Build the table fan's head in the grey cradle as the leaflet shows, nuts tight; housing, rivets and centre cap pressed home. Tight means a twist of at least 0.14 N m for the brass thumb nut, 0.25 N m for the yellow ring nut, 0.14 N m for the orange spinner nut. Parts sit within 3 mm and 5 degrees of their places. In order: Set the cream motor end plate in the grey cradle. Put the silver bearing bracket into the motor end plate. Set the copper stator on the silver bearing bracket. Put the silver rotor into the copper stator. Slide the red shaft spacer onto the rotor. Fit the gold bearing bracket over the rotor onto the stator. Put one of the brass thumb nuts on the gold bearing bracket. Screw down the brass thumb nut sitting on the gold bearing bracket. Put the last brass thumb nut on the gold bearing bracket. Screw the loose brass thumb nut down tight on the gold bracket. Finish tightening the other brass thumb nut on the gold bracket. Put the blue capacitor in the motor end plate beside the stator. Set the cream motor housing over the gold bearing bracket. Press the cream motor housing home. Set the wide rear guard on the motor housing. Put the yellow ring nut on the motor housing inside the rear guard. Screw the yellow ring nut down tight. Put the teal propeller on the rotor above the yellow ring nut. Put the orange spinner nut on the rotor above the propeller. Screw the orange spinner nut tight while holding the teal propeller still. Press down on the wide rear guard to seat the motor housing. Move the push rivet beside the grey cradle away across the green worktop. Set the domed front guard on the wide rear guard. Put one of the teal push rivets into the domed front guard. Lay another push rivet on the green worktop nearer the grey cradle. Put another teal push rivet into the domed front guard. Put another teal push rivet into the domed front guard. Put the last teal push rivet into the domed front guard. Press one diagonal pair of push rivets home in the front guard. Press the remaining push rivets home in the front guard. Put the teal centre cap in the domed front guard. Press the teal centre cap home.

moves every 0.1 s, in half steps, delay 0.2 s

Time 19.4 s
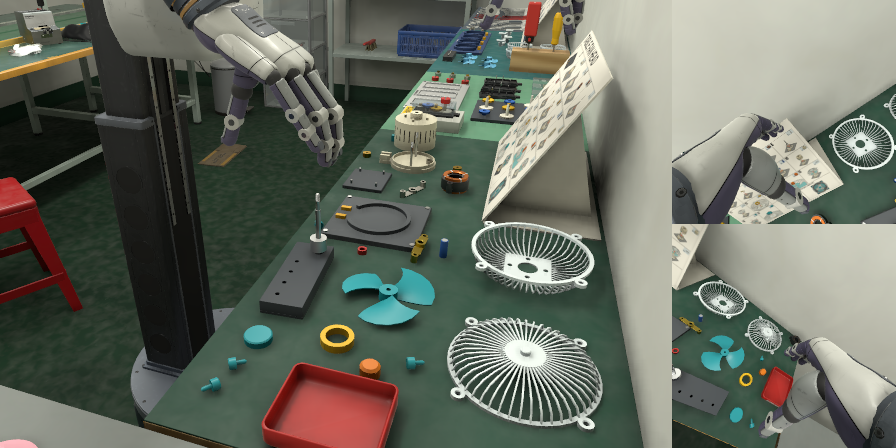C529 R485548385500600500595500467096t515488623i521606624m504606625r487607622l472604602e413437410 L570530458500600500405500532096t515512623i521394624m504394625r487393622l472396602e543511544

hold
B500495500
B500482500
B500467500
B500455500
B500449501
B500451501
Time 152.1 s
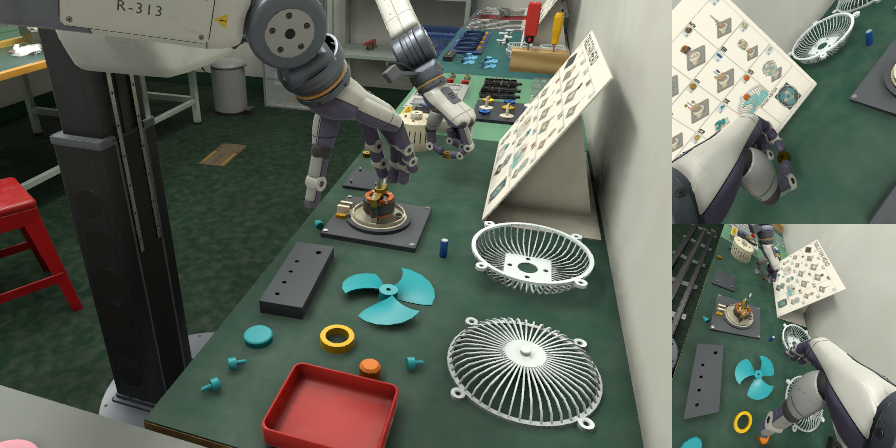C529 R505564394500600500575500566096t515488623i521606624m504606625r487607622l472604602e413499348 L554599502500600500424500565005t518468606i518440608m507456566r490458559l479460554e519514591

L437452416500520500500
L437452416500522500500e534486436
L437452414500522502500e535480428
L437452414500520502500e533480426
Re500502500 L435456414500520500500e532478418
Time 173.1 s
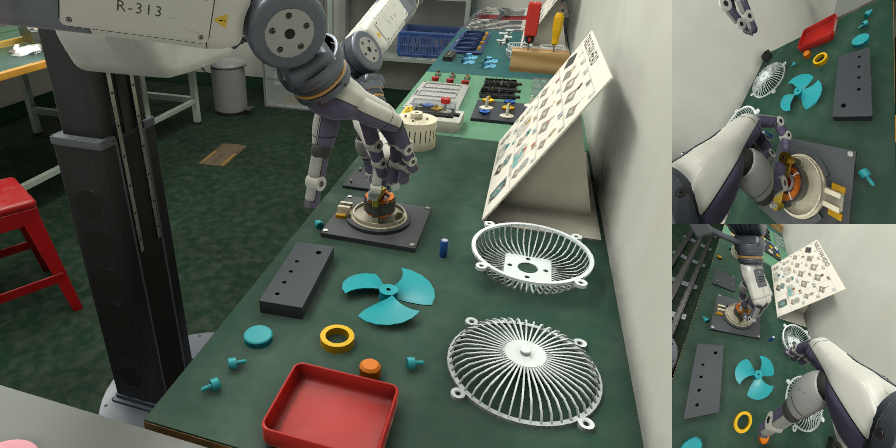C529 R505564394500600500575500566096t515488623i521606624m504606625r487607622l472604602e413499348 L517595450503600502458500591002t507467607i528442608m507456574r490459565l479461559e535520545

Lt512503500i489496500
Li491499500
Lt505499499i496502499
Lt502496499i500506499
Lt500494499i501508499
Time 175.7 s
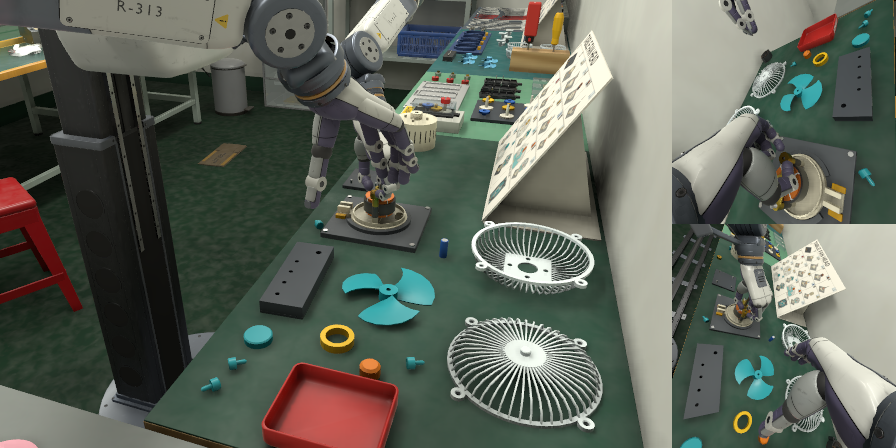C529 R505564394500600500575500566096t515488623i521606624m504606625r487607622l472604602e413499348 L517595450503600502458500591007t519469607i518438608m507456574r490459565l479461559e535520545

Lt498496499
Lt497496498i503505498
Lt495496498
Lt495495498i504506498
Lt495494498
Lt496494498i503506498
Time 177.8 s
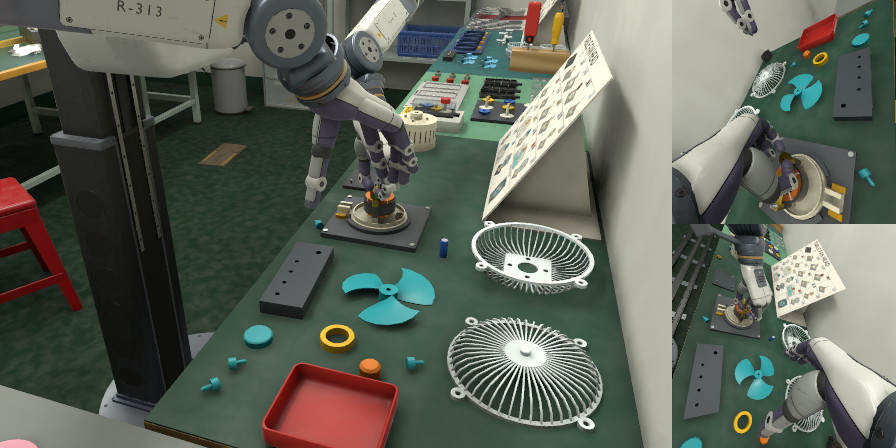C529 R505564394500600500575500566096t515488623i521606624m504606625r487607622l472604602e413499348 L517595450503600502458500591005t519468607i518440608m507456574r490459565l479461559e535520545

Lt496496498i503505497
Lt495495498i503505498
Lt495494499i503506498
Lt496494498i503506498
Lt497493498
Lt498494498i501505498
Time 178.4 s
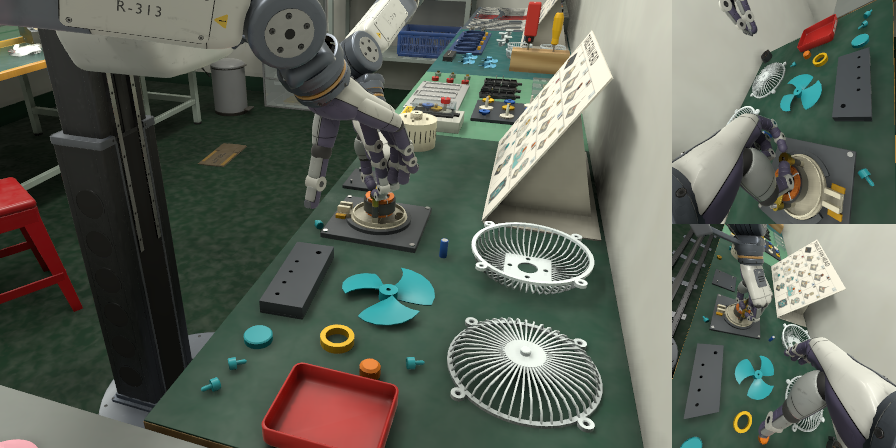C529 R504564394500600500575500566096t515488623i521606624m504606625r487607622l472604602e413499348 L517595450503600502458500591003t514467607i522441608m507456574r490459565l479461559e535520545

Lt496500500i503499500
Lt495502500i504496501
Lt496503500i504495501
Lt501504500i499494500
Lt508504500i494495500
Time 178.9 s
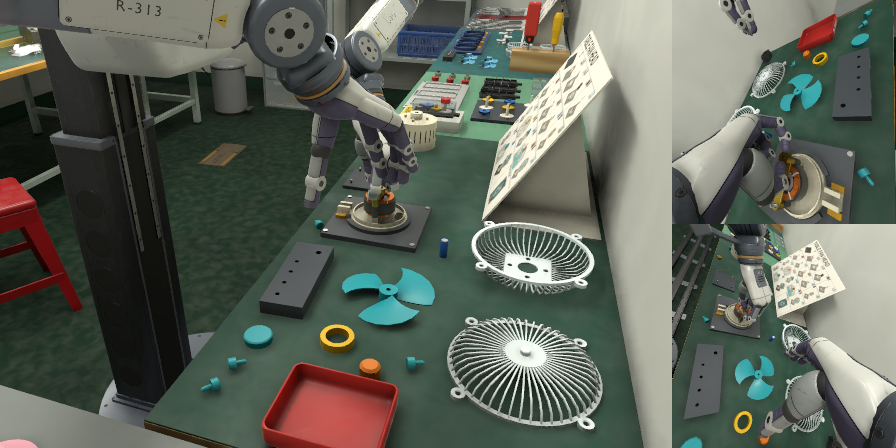C529 R504564394500600500575500566096t515488623i521606624m504606625r487607622l472604602e413499348 L517595450503600502458500591001t508465607i527443608m507456574r490459565l479461559e535521545

Lt512504500i489496500
Lt511502500
Lt506499499i495502499
Lt502496499i499505499
Lt500494499i500508499
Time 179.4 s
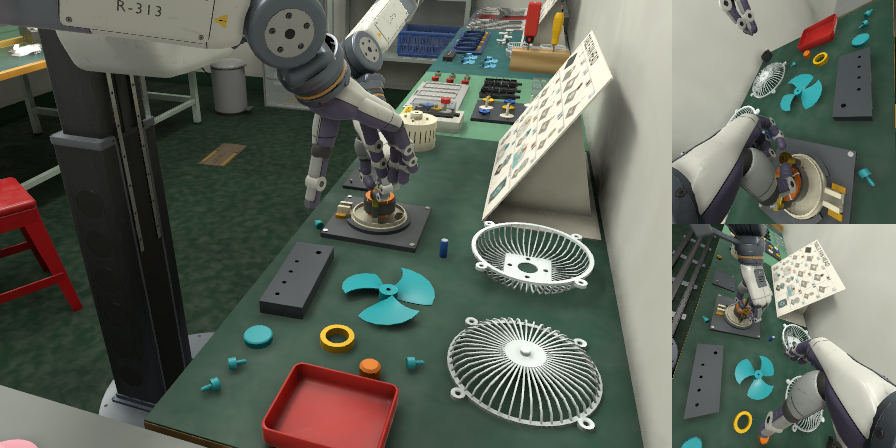C529 R505564394500600500575500566096t515488623i521606624m504606625r487607622l472604602e413499348 L517595450503600502458500591010t517471607i519436608m507456574r490459565l479461559e535520545

Lt499495499
Li501505499
Lt498496499
Lt497496498i503505497
Lt495495498i503505497
Lt495495498i504506498
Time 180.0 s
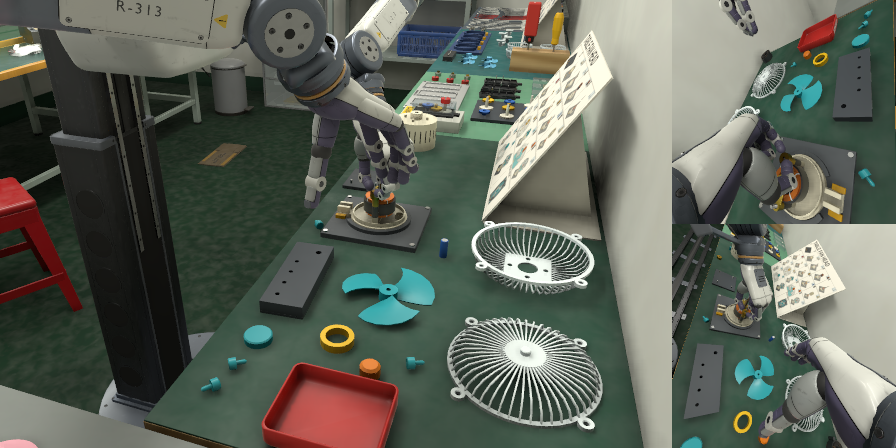C529 R504564394500600500575500566096t515488623i521606624m504606625r487607622l472604602e413499348 L517595450503600502458500591005t519468607i518440608m507456574r490459565l479461559e535520545

Lt495494498i503506498
Lt496494498i503506498
Lt497493498
Lt497499500i503500500
Lt495502500i503497501
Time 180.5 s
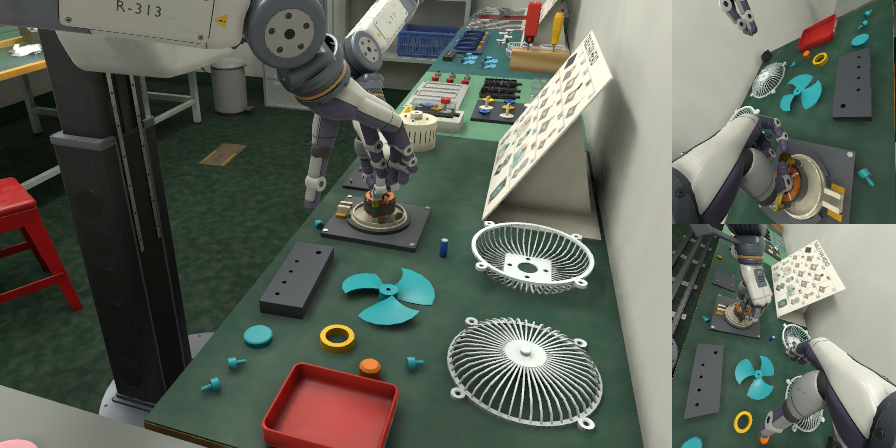C529 R504564394500600500575500566096t515488623i521606624m504606625r487607622l472604602e413499348 L517595450503600502458499591001t511466607i525443608m507456574r490459565l479461559e535520545

Lt495503500i503495501
Lt499504500i501495500
L500500500t505503500i496495500
Lt511503500i491495500
Lt512503500i490497500
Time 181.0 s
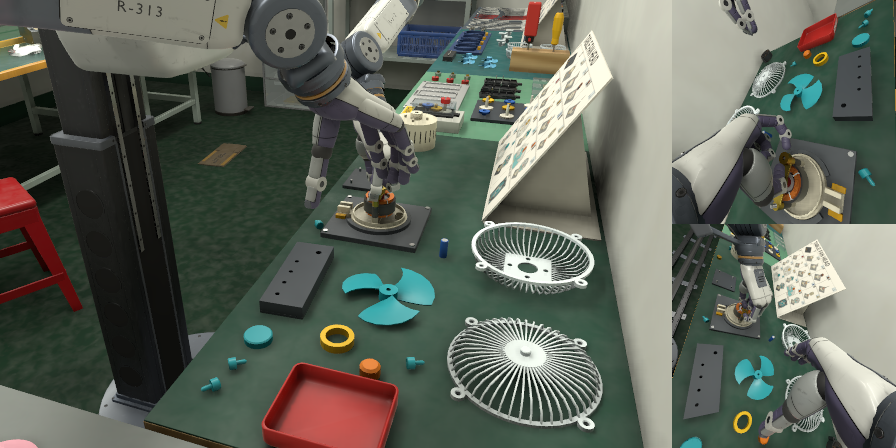C529 R505564394500600500575500566096t515488623i521606624m504606625r487607622l472604602e413499348 L517595450503600502458499591004t506468607i529440608m507456574r490459565l479461559e535520545

Lt508501500i493500500
Lt504498499i498504499
Lt501495499i501507499
Lt500494499i501507499
Lt498495499
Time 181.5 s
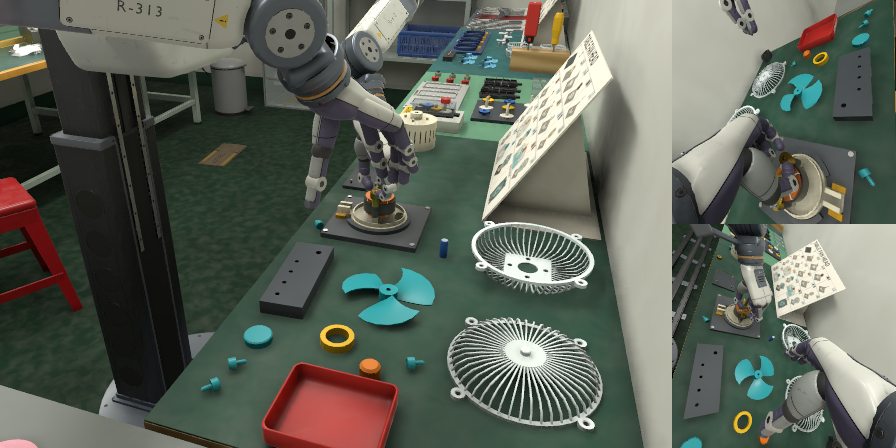C529 R505564394500600500575500566096t515488623i521606624m504606625r487607622l472604602e413499348 L517595450503600502458500591009t519470607i518437608m507456574r490459565l479461559e535520545

hold
Lt497496499i502505498
Lt496496498i503505497
Lt495495498i504506497
Lt495494498i504506498
Lt495494498i503506498
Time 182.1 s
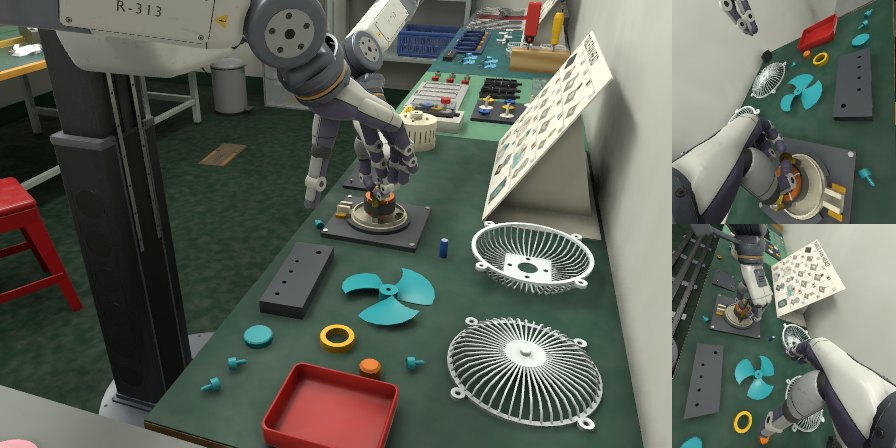C529 R505564394500600500575500566096t515488623i521606624m504606625r487607622l472604602e413499348 L517595450503600502458500591004t517468607i520441608m507456574r490459565l479461559e535520545

Lt497493498i502506498
hold
Lt497501500i503498501
Lt495503500i503495501
Lt497503500
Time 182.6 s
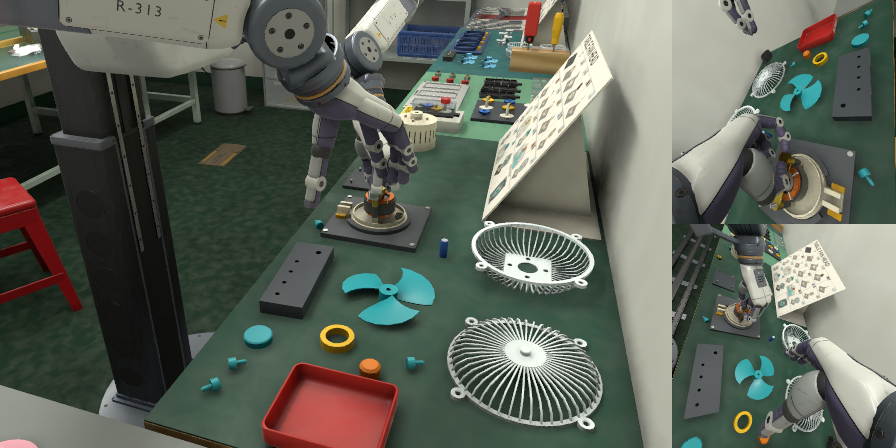C529 R504564394500600500575500566096t515488623i521606624m504606625r487607622l472604602e413499348 L517595450503600502458499591000t510465607i526445607m507456574r490459565l479461559e535521545

Lt502504500i498494500
Lt509504500i493495500
Lt512503500i489496500
Lt510501500i492499500
Lt505499499i496503499
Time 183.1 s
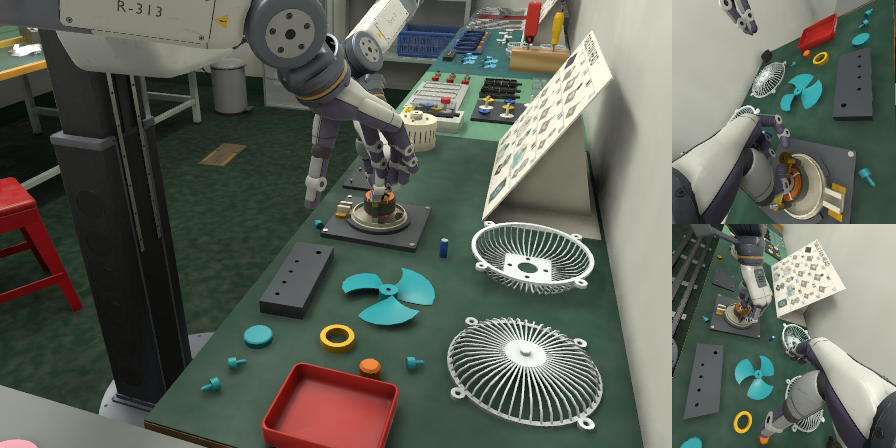C529 R505564394500600500575500566096t515488623i521606624m504606625r487607622l472604602e413499348 L517595450503600502458500591007t510469607i526438608m507456574r490459565l479461559e535521545

Lt501496499i499506499
Lt500494499i501508499
Lt499495499i501506499
Lt499496499
Lt497496499i501505498
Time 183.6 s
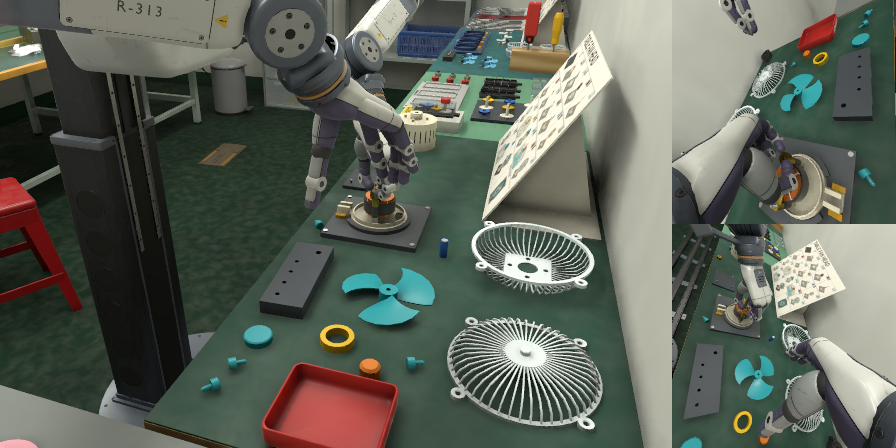C529 R505564394500600500575500566096t515488623i521606624m504606625r487607622l472604602e413499348 L517595450503600502458500591005t519468606i518440608m507456574r490459565l479461559e535520545

Lt496496499i502505498
Lt495495498i503505497
Lt495495498i504506498
Lt496494498i504506498
Lt497494498i503506498
Lt498493498
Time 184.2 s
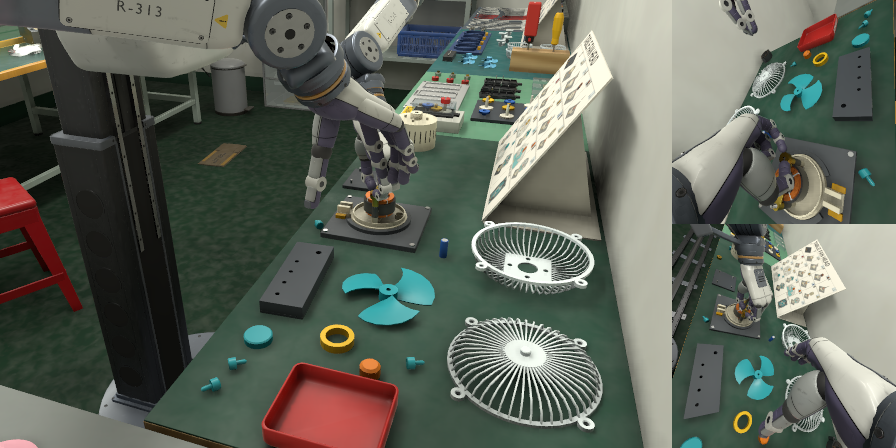C529 R505564394500600500575500566096t515488623i521606624m504606625r487607622l472604602e413499348 L517595450503600502458499591004t514467607i522441608m507456574r490459565l479461559e535520545

Lt497499500i503500500
Lt496502500i504497500
Lt496503500i504496500
Lt500504500i500495500
Lt506504500i494495500
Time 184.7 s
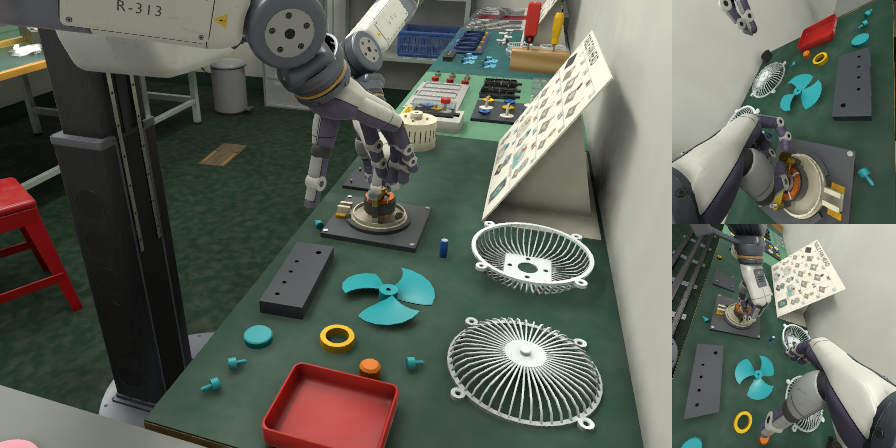C529 R504564394500600500575500566096t515488623i521606624m504606625r487607622l472604602e413499348 L517595450503600502458500591000t508465607i528444608m507456574r490459565l479461559e535521545

Lt511503500i490495500
Lt511502500i490497500
Lt507500500i494501500
Lt503497499i498505499
Lt501494499i501507499
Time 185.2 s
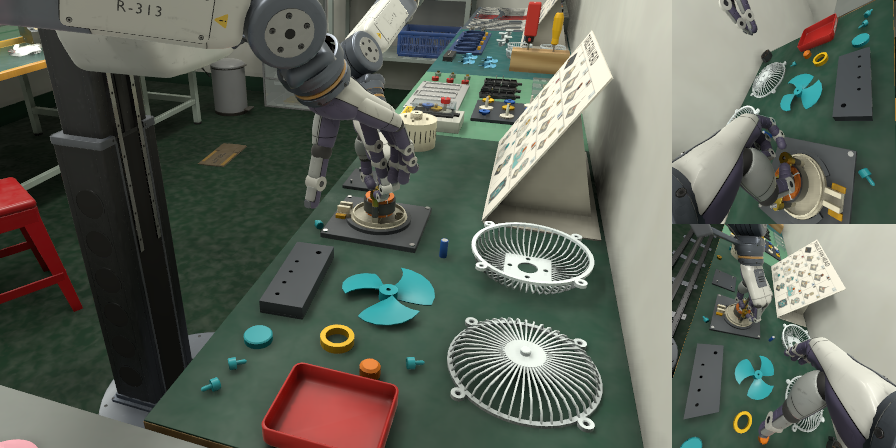C529 R505564394500600500575500566096t515488623i521606624m504606625r487607622l472604602e413499348 L517595450503600502458500591009t516471607i520436608m507456574r490459565l479461559e535521545

Lt499494499i501507499
Li501505499
L500502500t498496498
Lt497496498i502505498
Lt495496498i503505498
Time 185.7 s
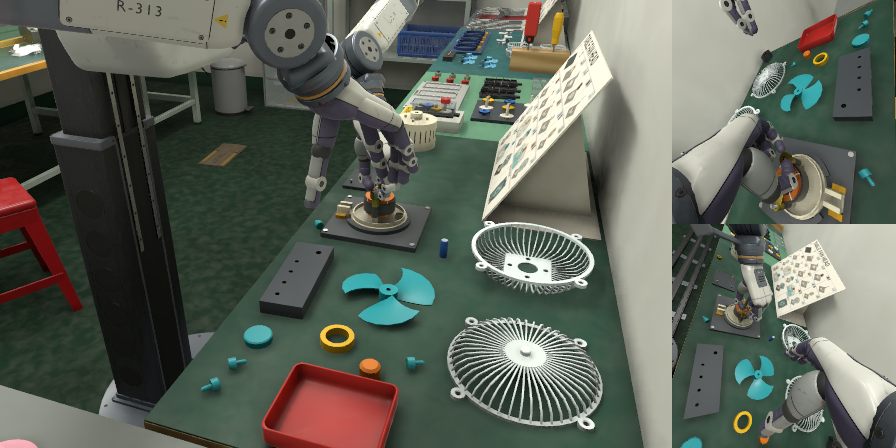C529 R504564394500600500575500566096t515488623i521606624m504606625r487607622l472604602e413499348 L517595450503600502458500591004t519468607i518440608m507456574r490459565l479461559e535520545

Lt495495498i504505498
Lt495494498i504506498
Lt496494498i503506498
Lt497493498
Lt497498500i503501500
Lt496501500i503498500
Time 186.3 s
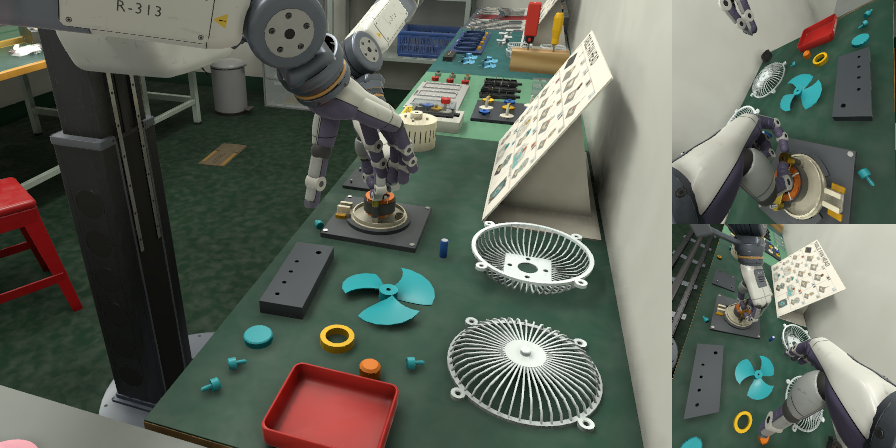C529 R504564394500600500575500566096t515488623i521606624m504606625r487607622l472604602e413499348 L517595450503600502458500591002t512467607i525443608m507456574r490459565l479461559e535521545

Lt496503500i504495500
Lt498503500i502495500
Lt504503500i497495500
Lt509503500i491495500
Lt512503500i489496500
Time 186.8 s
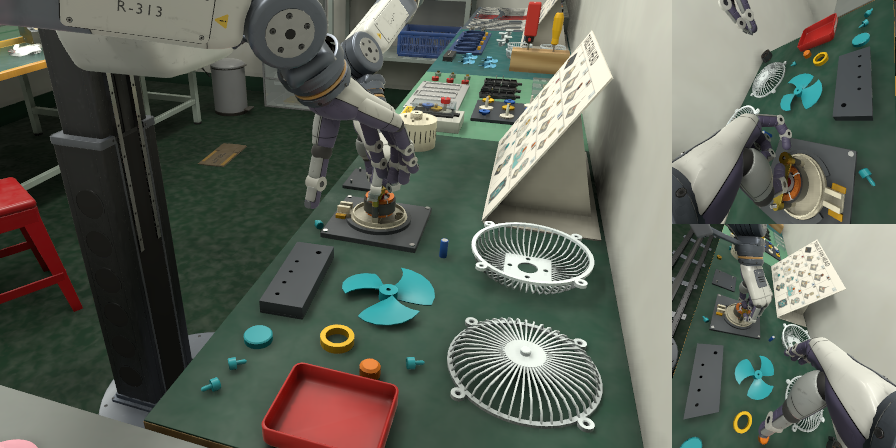C529 R505564394500600500575500566096t515488623i521606624m504606625r487607622l472604602e413499348 L517595450503600502458499591004t506468607i529440608m507456574r490459565l479461559e535521545

Lt509501500i492499500
Lt505499499i497503499
Lt501496499i500507499
Lt500494499i501508499
Lt499495499
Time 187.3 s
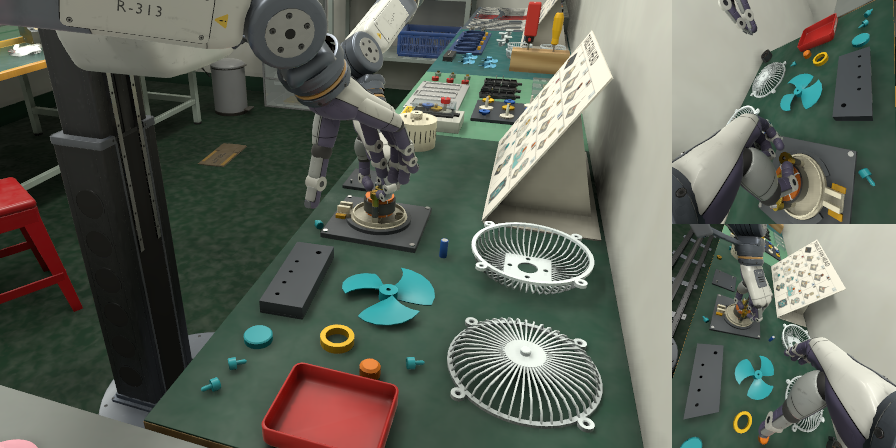C529 R505564394500600500575500566096t515488623i521606624m504606625r487607622l472604602e413499348 L517595450503600502458500591009t519470607i518436607m507456574r490459565l479461559e535521545

Lt498496499
Lt497496498i502505498
Lt496496498i503505498
Lt495495498i504505498
Lt495494499i504505498
